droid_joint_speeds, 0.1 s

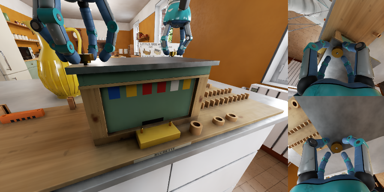R joints 100 58 -85 86 -71 88 -155, 510 -241 203, -1 1 -100, 93 38 0, 46, tips 0 -30 123, 30 0 123, 0 30 123, -30 0 123. L joints 136 30 -113 101 -41 59 147, 365 12 202, -1 0 -100, 24 97 -1, 46, tips 0 30 123, 30 0 123, 0 -30 123, -30 0 123. Torso joints 481. Base. Head -17 24. Camera 165 -27 208, 87 -27 -41, -30 -96 0

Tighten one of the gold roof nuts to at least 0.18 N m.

[0.11, -0.04, -0.14, -0.02, 0.07, -0.02, 0.00, 0.63, 0.000, 0.000, 0.000, 0.000, 0.000, 0.000, 0.000, 0.000, 0.000, 0.000, 0.000, 0.000, 0.00, 0.04, 0.00, 0.00, 0.00, 0.03, -0.03, 0.63, 0.000, 0.000, 0.000, 0.000, 0.000, 0.000, 0.000, 0.000, 0.000, 0.000, 0.000, 0.000, -0.002, 0.000, 0.000, 0.00, 0.00, 0.00]
